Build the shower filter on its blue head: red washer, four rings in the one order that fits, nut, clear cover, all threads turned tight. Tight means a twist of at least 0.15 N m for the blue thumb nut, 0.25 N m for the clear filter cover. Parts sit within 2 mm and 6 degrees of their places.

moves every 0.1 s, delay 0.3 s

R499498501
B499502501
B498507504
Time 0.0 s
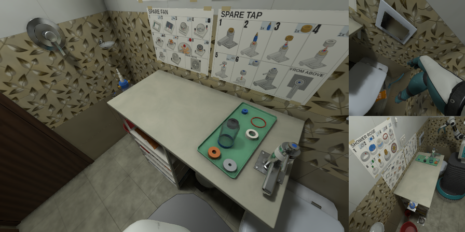C547 R636565231500600500575500566096t515488623i521606624m504606625r487607622l472604602e601582172 E549543

R497497501 B496514509
B493521514
B491528518
B489534521
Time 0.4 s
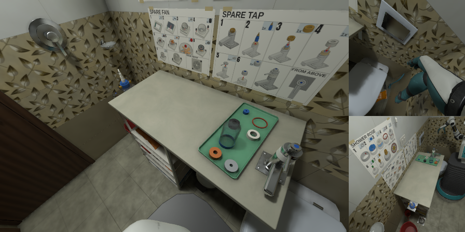C547 R636565231500600500575500566096t515488623i521606624m504606625r487607622l472604602e600582173 E549543

B487539525
B485545529
B483550532
B482554534
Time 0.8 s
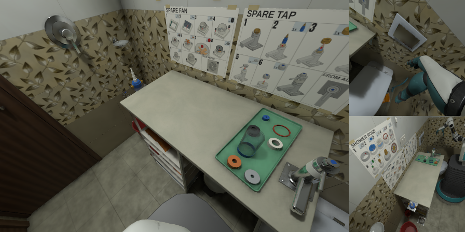C547 R636565231500600500575500566096t515488623i521606624m504606625r487607622l472604602e601582173 E549543

B480557536
B479560538
B479561540
B478563541
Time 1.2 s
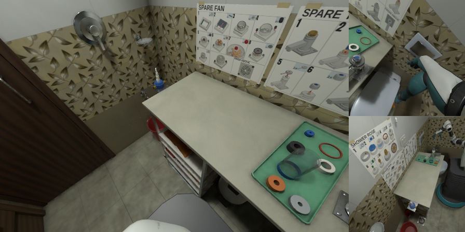C547 R636565231500600500575500566096t515488623i521606624m504606625r487607622l472604602e603582169 E549543

B478563541
B478563540
B478563540
B479561539
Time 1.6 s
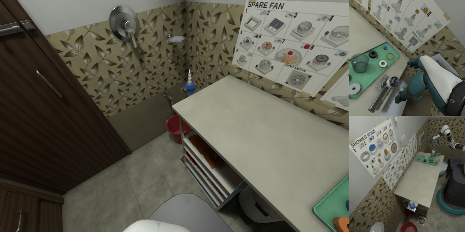C547 R636565231500600500575500566096t515488623i521606624m504606625r487607622l472604602e603582168 E549543

B480557537
B481554534
B483550532
B485546530
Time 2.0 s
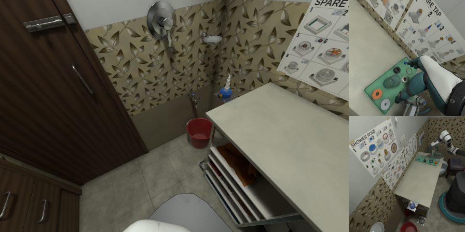C547 R636565231500600500575500566096t515488623i521606624m504606625r487607622l472604602e603582168 E549543

B486541526
B488535522
B491529518
B493522515
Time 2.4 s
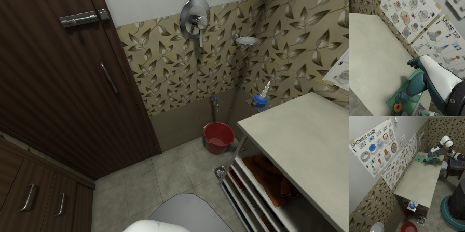C547 R637565231500600500575500566096t515488623i521606624m504606625r487607622l472604602e601582171 E549543

B495516510
B497508505
hold
hold
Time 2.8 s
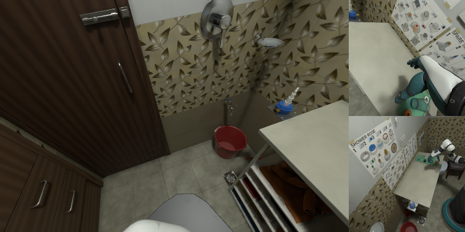C547 R637565230500600500575500566096t515488623i521606624m504606625r487607622l472604602e602582171 E549543

hold
hold
hold
E495500
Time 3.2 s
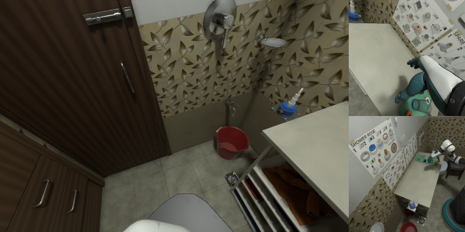C547 R637565231500600500575500566096t515488623i521606624m504606625r487607622l472604602e601582172 E549543

R499498500 E477501
E450501
E418502
E388503
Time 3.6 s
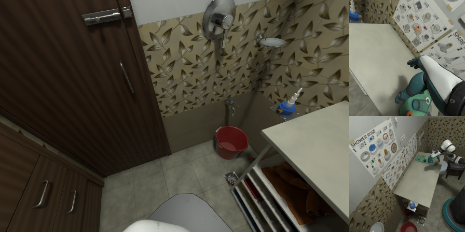C547 R636565232500600500574500567096t515488623i521606624m504606625r487607622l472604602e602582173 E549543

E365504
E349504
E342504
E345504
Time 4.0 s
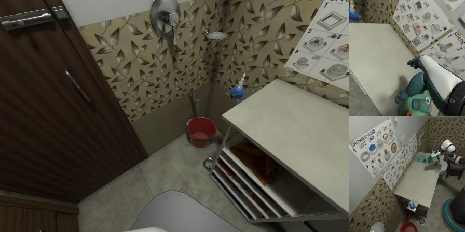C550 R628564280500600500546500589096t515488623i521606624m504606625r487607622l472604602e616581212 E528543

E358504
E380504
E408503
E441502
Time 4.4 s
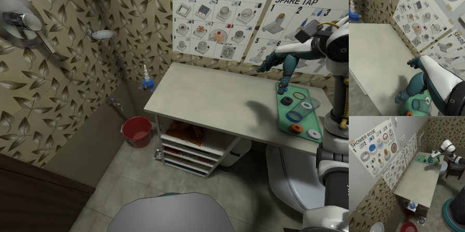C552 R571564349500600500482500598096t515488623i521606624m504606625r487607622l472604602e604580288 E490544

hold
hold
hold
hold
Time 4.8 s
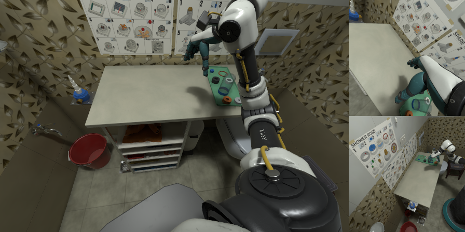C551 R521564367500600500445500584096t515488623i521606624m504606625r487607622l472604602e575580323 E467545

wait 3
Rm500497500
Ri498500500m500480498r500487501l500497502
Ri496500500m500453483r500460494l502476507
Ri495500500m502444459r502439468l506444494
Rm502460454r503448451l507439465
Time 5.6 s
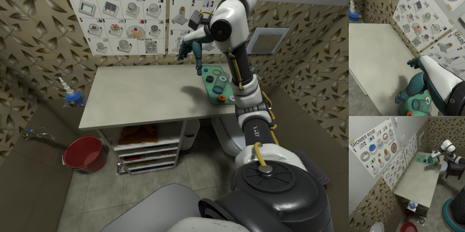C551 R519564367500600500444500583096t515488623i521606624m504604625r487606622l472604602e574580324 E466545

Ri498500500m502484466r502474452l504461454
Rr501495473l502489464
Rl500500488
Rt500502501i499498501l501501494
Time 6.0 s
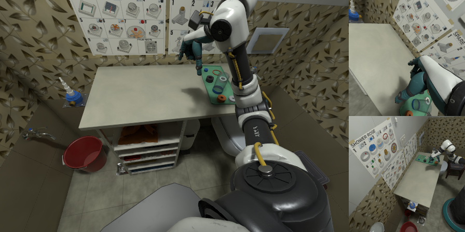C551 R519564367500600500444500583072t515488623i516604624m506545583r490541584l478541585e574580324 E466545

R504498504500502501500t500512501i499489501r500500499
R512499512499505502500i500488501
R522503523498509503500t500513501i500488500
R529506532498512505500i500489500
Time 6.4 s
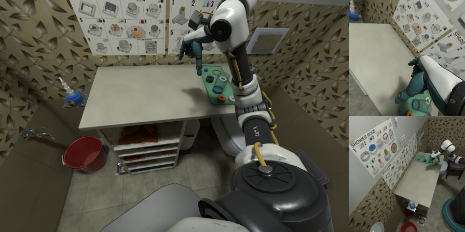C551 R519564367500600500444500583070t515489623i515604624m506544575r490540567l479539561e575580324 E466545

R533510538498515506500t500505498i500494500
R533511540498516507500t500509499i500494500
R531513539498516508500t500501500
R530515537498517508500t500513500i501484499m500499498r500500498l500500499
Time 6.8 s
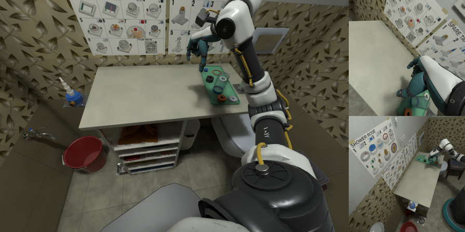C551 R527566376496600497454500589049t515503625i515589625m506544575r490540566l479539560e585574320 E466545

R529515535499517507500t500503500i500497500m500499500r501500500l501500500
R528516534499517507500t501516499i501487499m500500498r500500499l500500499
R529517534500517508500t500498500i500507501m500500501r500500501l500500501
R529517534500517508500
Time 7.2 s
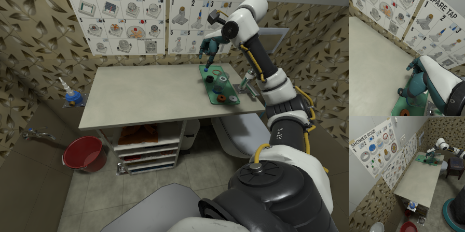C551 R541572394483598496478500598034t515512625i515577625m506544574r490540565l479539559e593569315 E466545

R530517532501517507500
R529518531501517507500
R530519530502517507500
R531520531502517508500
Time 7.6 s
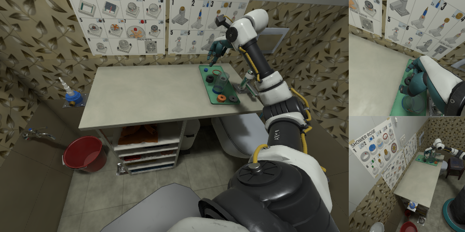C551 R552579406473596499498500600032t515515624i516579626m506543574r490540566l479539560e591572316 E466545

R533521530502517508500
R534522530503517507500
R534523529503516506500
R534523528503514506500
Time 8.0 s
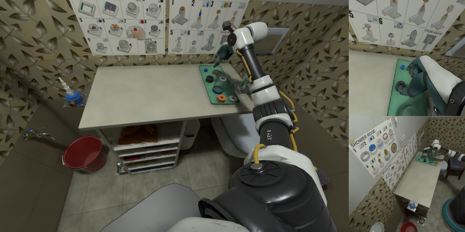C551 R565588422462592509525500597036t515512624i516582626m506543574r490540566l479539560e584577319 E466545

R527519523503511505500
R519514516503509503500
R509507508
hold
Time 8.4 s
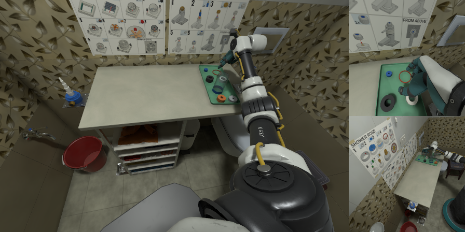C551 R580598434457588521544501590036t515512624i516582626m506543574r490540566l479539560e574577325 E466545

hold
R499497498
hold
hold
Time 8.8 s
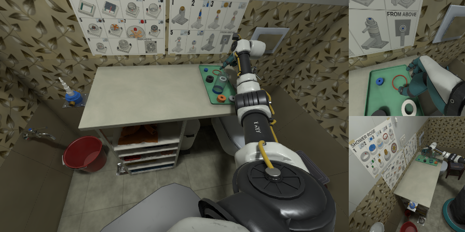C551 R584602438456587525549500587036t515512624i516582626m506543574r490540566l479539560e571575327 E466545

R497504498
R495512499
R493519500
R492521501
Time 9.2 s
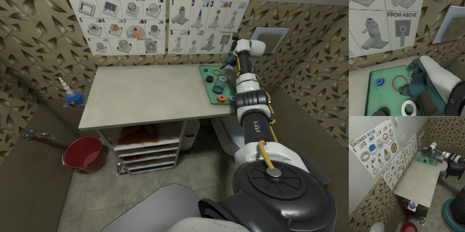C551 R584602439457587525549500587036t515512624i516582626m506543574r490540566l479539560e570575328 E466545

R492518501
R493512501t500506500i500496500
R496506499
hold
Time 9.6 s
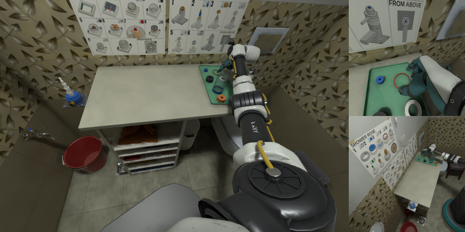C551 R582609440457587525549500587036t515512624i516582626m506543574r490540566l479539560e568576328 E466545

Rt500504500i500495500
Ri499495500
Rt499504500i499494500
R499499497t499504500i499493500
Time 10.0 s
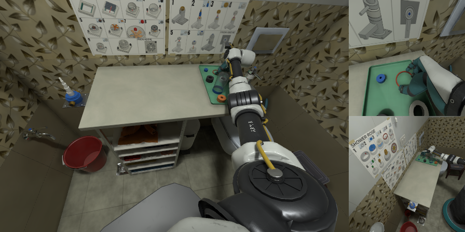C551 R580613441457587525549500587030t515516625i516579626m506543574r490540566l479539560e565577329 E466545

Rt499501500i500493500
Rt500503500i501494499
Rt500507499i501491498m500500498r500500498l500500498
R499499497t500507499i501493498
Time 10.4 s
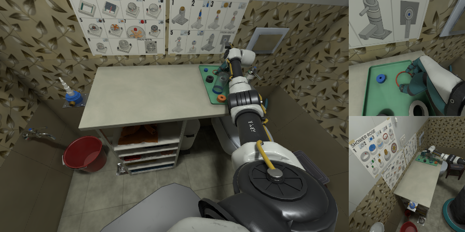C551 R580613441457587525549499587025t515518625i515574626m506543574r490540566l479539560e565576329 E466545

R499498497t500502499i500500499m500500499r500500499l500500499
R500494496t500496499i500507499m500500501r500500501l500500501
R502488495t499494500i499509500r500500502
R505480494
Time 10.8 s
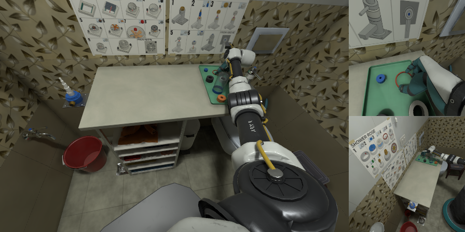C551 R580613441457587525549500587026t516517625i515573626m506543573r490540564l478539558e565576329 E466545

R507474492i500504500
R508474491t500499500
R507480492
R505487494
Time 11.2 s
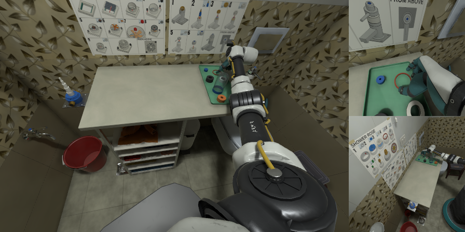C551 R581608440457587525550500587036t515512625i515582626m506543574r490540566l478539559e567576329 E466545

hold
hold
hold
hold
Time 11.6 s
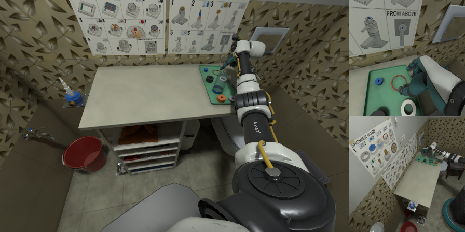C551 R584602438457587525550500587036t515512625i515582625m506543574r490540566l478539559e571575327 E466545

hold
R500496495
R499495494
hold
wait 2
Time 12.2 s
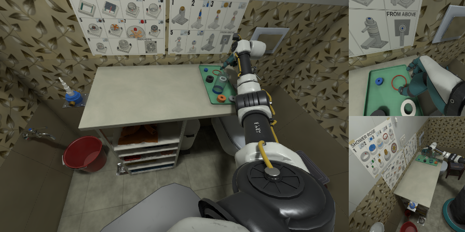C551 R584602438457587525549500587036t515512625i515582625m506543574r490540566l478539559e571575327 E466545

R497505499
R495512501
R492519502
R491521503
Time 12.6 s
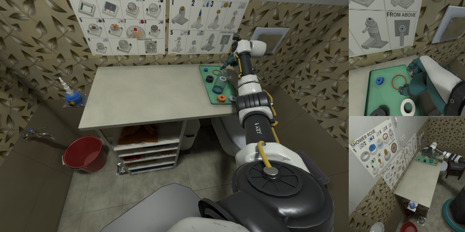C551 R584601438457587525549500587036t515512625i515582625m506543574r490540566l478539559e572576326 E466545

R491519502
R493513501t500505500i500495500
R496506499
R499501497i500495500
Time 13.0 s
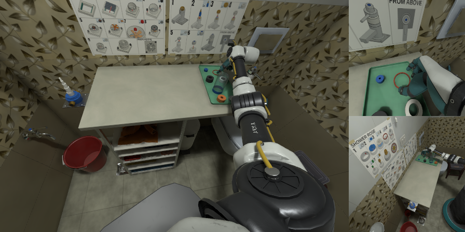C551 R581610440457587525549500587036t515512625i515582625m506543574r490540566l478539559e569577328 E466545

R500499497t500504500i500495500
Rt500504500i500495500
hold
Rt500505500i500501500
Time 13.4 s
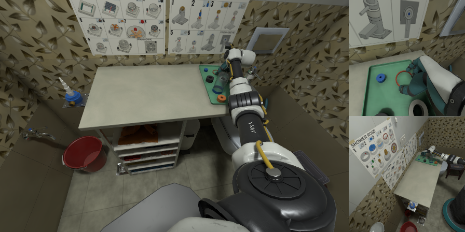C551 R580613441457587525549500587029t515516625i515577625m506543574r490540566l478539559e566577329 E466545

Rt500505500
Rt500502500i500498500
Rt499505499i500492499m500500498r500500498l501500499
R497493496t500506498i501490499m500500497r500500497l501500497
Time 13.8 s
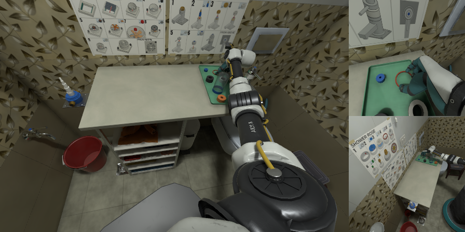C551 R580613441457587525549500587025t516520625i515576625m506543574r490540566l478539559e566577329 E466545

R494484494m500500497
R486474491500499500500m500500497r500500497
R473471486500496500500m500500497r500500497l501500498
R459474483500491501500m500500497l501501498
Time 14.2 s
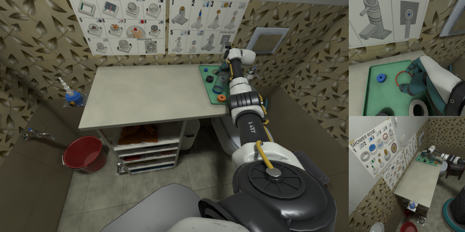C551 R580612440457587525549500587025t515519625i515575625m506543572r490540564l479539558e566577328 E466545

R450479481500485501500i500492499m500500497r500500497l500501498
R446482481500482500500
R446486481500481500500m500500497r500501498l500500498
R445488481500480501500
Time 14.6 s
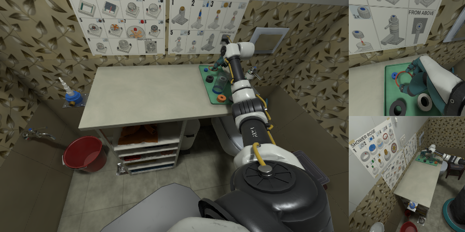C551 R567602435455587521542500591025t515519624i516575626m506543568r490540561l479540555e571582324 E466545

R445489481500480501500
R444489481500480501500m500501499r499501499l500501499
R445490481500480500500
R444490480500480500500t500506499i501493499r499501499
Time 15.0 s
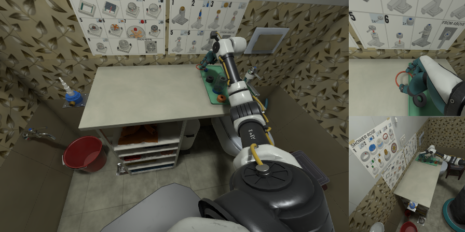C551 R545598428451587508517500599025t515519624i515575626m506543565r491541559l479540553e571585323 E466545

R444491480500481500500t500504499i501495499m500500501r500501500l500500501
R445491480500482500500m500500502r500500501
R445490480500483500500m500500503r500500502l500500502
R444490479500483501500t500505500
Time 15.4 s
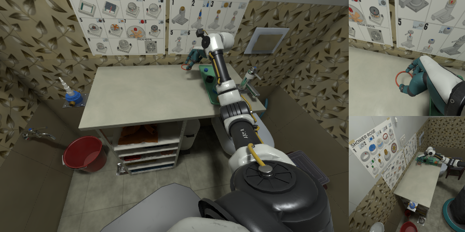C551 R523594420450587495489500599026t515519624i515575626m506544564r490542558l478541552e562588325 E466545

R444491479500483501500t500506500
R445491479500484500500i500494499
R445491479500486500500t500507499m500500499r500500499l501500499
R445490478500487500500t500508499i500493499
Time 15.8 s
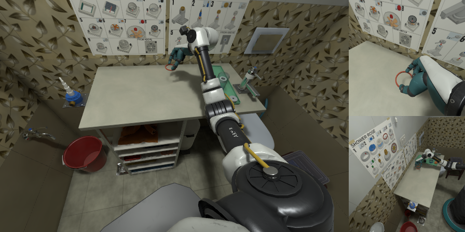C551 R498591410453586481463500593026t515518624i515574625m506544567r490542560l478541554e545589328 E466545

R445490478500487500500m500500498r500501498l501500498
R446490479500488500500l500500499
R445491478500489500500
R445490478501490500500
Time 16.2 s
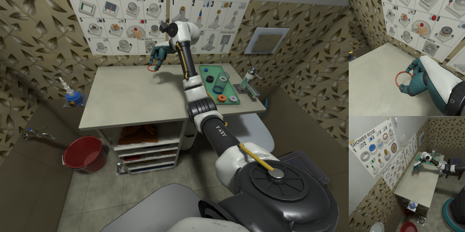C551 R476588402458587473446500584026t515518625i515574625m506544566r490542559l479541553e528588328 E466545

R445490477500491500500
R445490477500492500500
R446490478500493500500
R445490478501494500500
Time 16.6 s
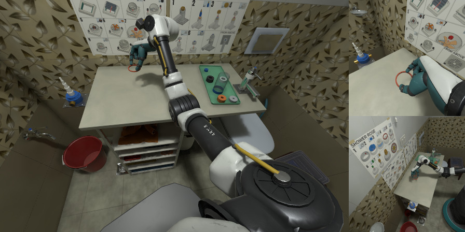C551 R456585394462587468435500576026t515519625i515574625m506544565r490543558l478541553e515585327 E466545

R446491478501495500500
R445491477500496501500
R446491477
R446492478
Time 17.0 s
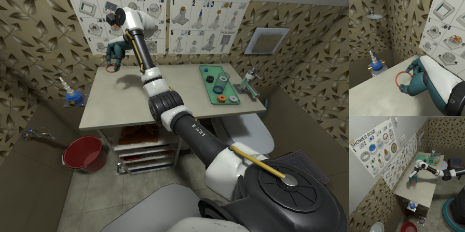C551 R434582386466587464428500569026t515519625i515574625m506544565r490543558l478541553e500578323 E466545

R447493478
R454494481
R464496485
R478497491501500500500
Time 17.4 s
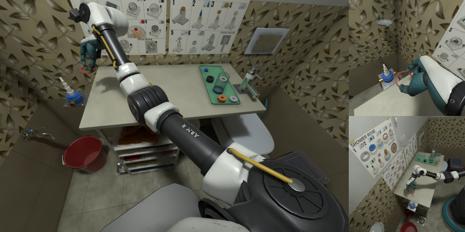C551 R410579376466586462426500567026t515519625i515574625m506544565r490543558l478541553e484567315 E466545

R491498495
hold
hold
hold
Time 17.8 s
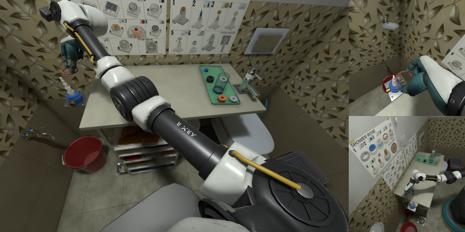C551 R399579373466587463426500567026t515519625i515574625m506544565r490543558l478541553e480559313 E466545

hold
hold
R500499499
hold
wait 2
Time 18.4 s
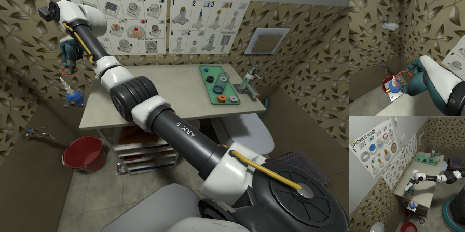C551 R399579373466587463426500567026t515519625i515574625m506544565r490543558l478541553e480559312 E466545

R494499492
R488500486
R481506480
R480514479
